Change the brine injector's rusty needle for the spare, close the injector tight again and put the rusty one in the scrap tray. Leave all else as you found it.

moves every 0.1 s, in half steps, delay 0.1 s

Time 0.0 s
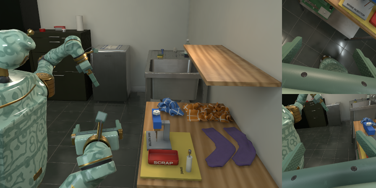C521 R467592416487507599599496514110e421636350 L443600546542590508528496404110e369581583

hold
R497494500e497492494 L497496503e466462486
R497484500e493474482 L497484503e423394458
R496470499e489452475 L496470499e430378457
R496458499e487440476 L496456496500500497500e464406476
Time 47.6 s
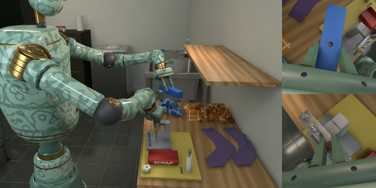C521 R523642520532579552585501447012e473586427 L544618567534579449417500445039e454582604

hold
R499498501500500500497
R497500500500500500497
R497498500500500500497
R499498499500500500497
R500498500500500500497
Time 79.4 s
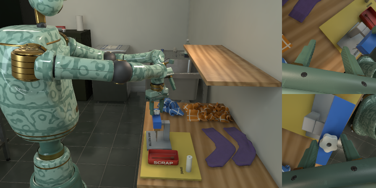C521 R522634525500600500429500430048e481562467 L544618568534579449417500445056e454581604

R499498499500384500500
R500498500500386500500
R499498501501386501500
R500498500500386500500
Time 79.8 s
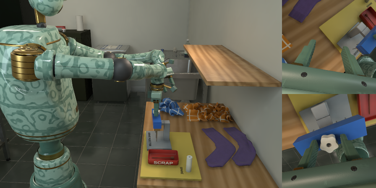C521 R522634525500600500505500400048e481560468 L544618568534579449417500445056e454581604

R499498499500384500500
R497500500500384500500
R497500500501384501500
R500500500501386501500
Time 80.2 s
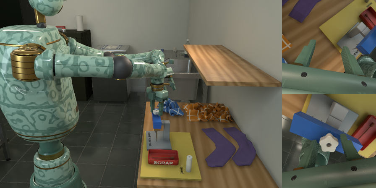C521 R522634525500600500578500437048e481559468 L544618568534579449417500445056e454581604

R500498500500386500500
R500498500500384500500
R499498499500384500500
R499500499501386501500
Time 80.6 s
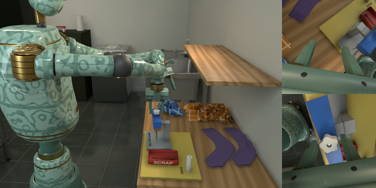C521 R522634525500600500599500516048e481558469 L544618568534579449417500445056e454581604

R499500499500386500500
R500500500500386500500
R499498501500384500500
R500498500501384501500
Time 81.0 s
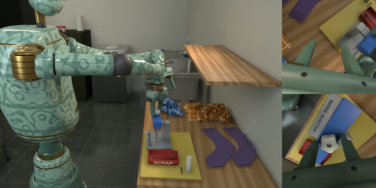C521 R522634525500600500555500584048e481557470 L544618568534579449417500445056e454581604

R499498499501388501500
R499498499500400500500
R499498499500416500460
R500500500500446500460
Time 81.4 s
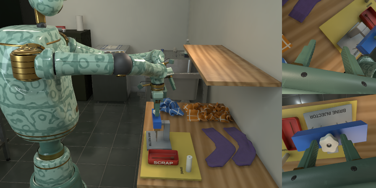C521 R522634525500600500481500598043e481556470 L544618568534579449417500445056e454581604

R500500500500474500465
hold
hold
R500500500500546500500
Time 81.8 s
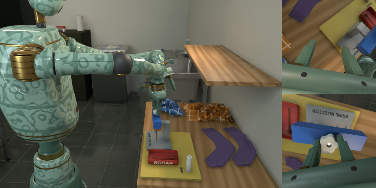C521 R522634525500600500463500593034e481556470 L544618568534579449417500445056e454581604

R500500500500594500500
R500500500500614500500
R500500500500614500500
R500500500499616499500
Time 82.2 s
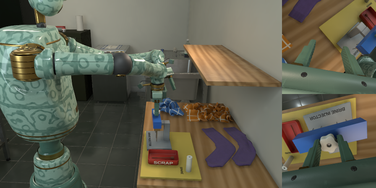C521 R522634525500600500536500593034e481556470 L544618568534579449417500445056e454581604

R499500499499616499500e501510496
R499500499500616500500
R499500499500614500500
R499500499500614500500
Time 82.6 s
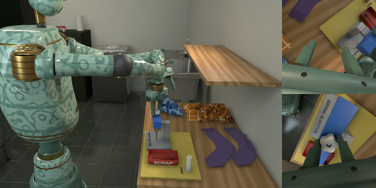C521 R522634525500600500589500545034e481558469 L544619568534579449417500445056e454581605

R500500500500616500500
R499500499500616500500
R499500499500614500500
R499500499500614500500
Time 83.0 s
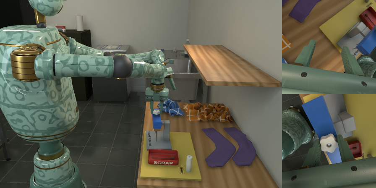C521 R522634525500600500593500464034e481559468 L544618568534579449417500445056e454581605

R499500499499616499500
R499500499499616501500
R499500499500616500500
R497500500499614499500
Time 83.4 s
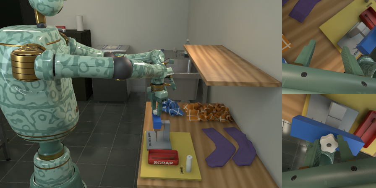C521 R522634525500600501526501403034e481560468 L544618568534579449417500445056e454581604

R497500500497614500500
R497500500499616501500
R497500500500616500500
R497500500499616501500
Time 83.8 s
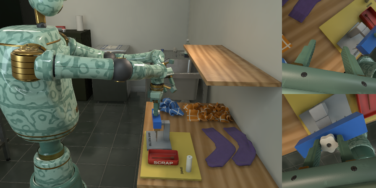C521 R522634525500600501454501411034e481561467 L544618568534579449417500445056e454581604

R499500501499616501500
R499500501500614500500
R499500501500614500500
R499500501500616500500e499516499
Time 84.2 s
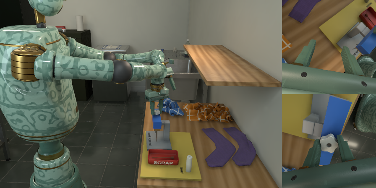C521 R522634525500600500403500474034e481563467 L544618568534579449417500445056e454581604

R499500501500612500500
R499500501500600500500
R499500501500582500500
R499500501500552500500
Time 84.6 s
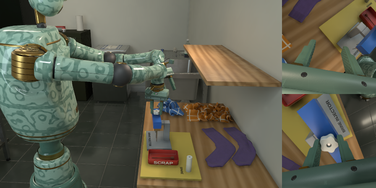C521 R522634525500600500412500548034e480566467 L544618568534579449417500445056e454582605

R499500501500520500514
R499500501500464500500
R499500501500414500500
R500498500500390500500
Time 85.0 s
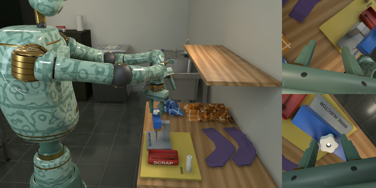C521 R522634525500600500411500545048e480565467 L544618568534579449417500445056e454582605

R500498497500386500500
R500498497500384500500
R499498499500384500500
R499498501500386500500
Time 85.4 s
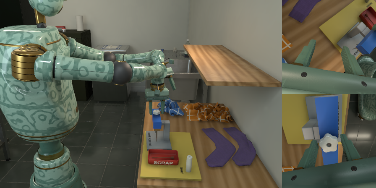C521 R522634525500600500407500464048e481563467 L544618568534579449417500445056e454582605

R500498500500386500500
R499500499500384500500
R499500499500384500500
R499498501501386501500
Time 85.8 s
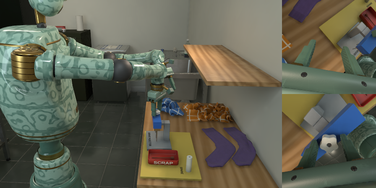C521 R522634525500600500464500407048e481561468 L544618568534579449417500445056e454582605

R500498500500386500500
R500498500500384500500
R499500499500384500500
R499500499501386501500
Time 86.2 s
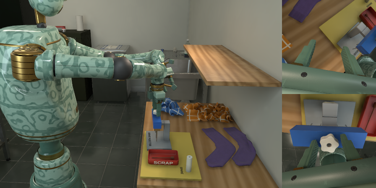C521 R522634525500600500554500416048e481560468 L544618568534579449417500445056e454582605

R497498500501386501500
R500498500500384500500
R499498501500384500500
R500498500500386500500
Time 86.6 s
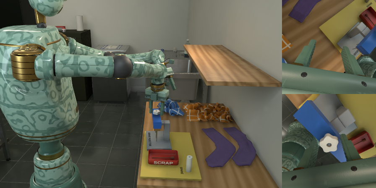C521 R522634525500600500599500484048e481558469 L544618568534579449417500445056e454582605

R499500499501386501500
R499500499501384501500
R499500499500384500500
R500498500500386500500
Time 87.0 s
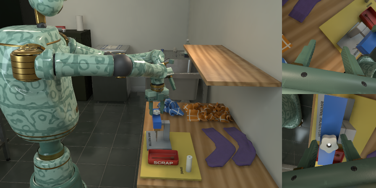C521 R522634525500600500584500554048e481557469 L544618568534579449417500445056e454582605

R500498500500390500500
R499498499500414500500
R499500499500444500460
R500498500500470500460
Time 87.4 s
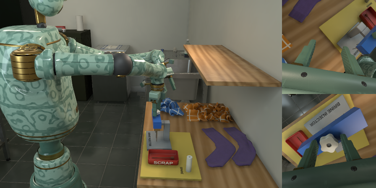C521 R522634525500600500529500596048e481556469 L544618568534579449417500445056e454582605

R500498500500484500461
hold
hold
hold
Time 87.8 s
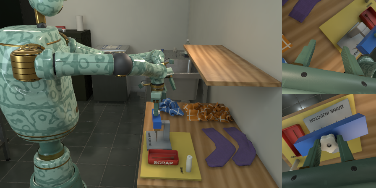C521 R522634525500600500519500598034e481556469 L544618568534579449417500445056e454582605

hold
R499498499500546500500
R499498499500592500500
R499498499500614500500
R499498499500616500500
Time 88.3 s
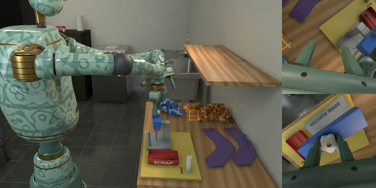C521 R522634525500600500558500582034e481557469 L544619568534579449417500445056e454582605

R497498500500616500500
R497498500500614500500
R499498501500614500500e500512497
R500498500500616500500
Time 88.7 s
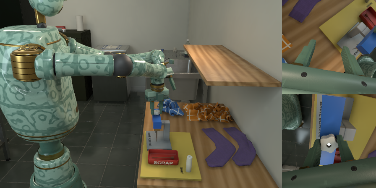C521 R522634525500600500600500501034e481558469 L544619568533579449417500445056e454582605

R500498500500616500500
R500498500499616499500
R500498500499614499500
R500498500499614499500
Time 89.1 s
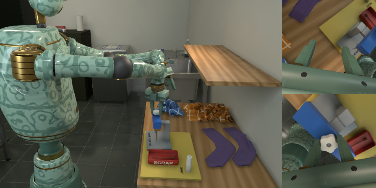C521 R522634525500600501575500434034e481560468 L544618568534579449417500445056e454582605

R500498500499616499500
R500498500497616500500
R500498500499616501500
R500498500497614500500
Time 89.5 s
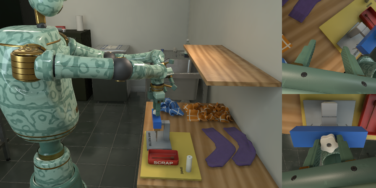C521 R522634525500600501501501400034e481561468 L544618568534579449417500445056e454582605

R500498500497614500500
R500498500499616501500
R500498500499616501500
R500498500499614501500
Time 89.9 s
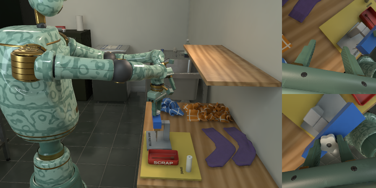C521 R522634525500600501420501440034e481562467 L544618568534579449417500445056e454582605

R500498500499614501500
R500498500499616501500
R499498501499616501500
R499498501500610500500
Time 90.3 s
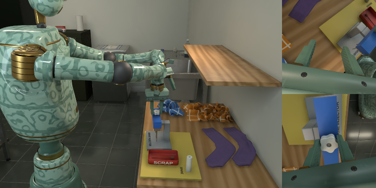C521 R522634525500600500400500509034e481564467 L544618568534579449417500445056e454582605

R499498501500584500500
R499498501500554500500e497512500
R499498501500530500500
R499498501500510500514
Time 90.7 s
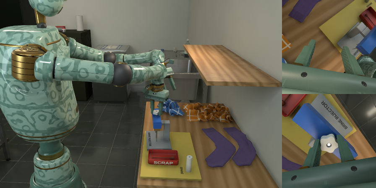C521 R522635525500600500419500559034e480566467 L544618568534579449417500445056e454582605

R499498501500462500500
R499498499500414500500
R499500499500390500500
R499500499500386500500
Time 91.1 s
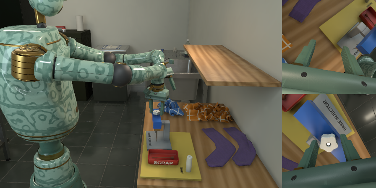C521 R522634525500600500401500516048e481565467 L544619568534579449417500445056e454582605

R500498500500384500500
R499498499500384500500
R499500499500386500500
R499500499500386500500
